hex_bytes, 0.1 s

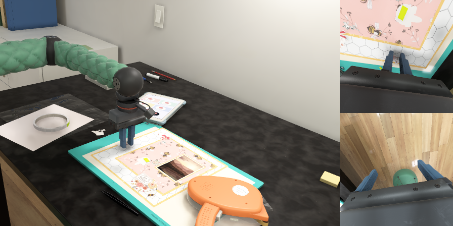R -310 430 129, 0 100 0, -71 0 -71, 110. L -96 572 940, 0 100 -1, -73 -1 -68, 18. Camera 603, 3 44 90, 100 -8 0

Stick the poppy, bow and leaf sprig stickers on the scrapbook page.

8008018008008008000008157FA7F3800800800D86
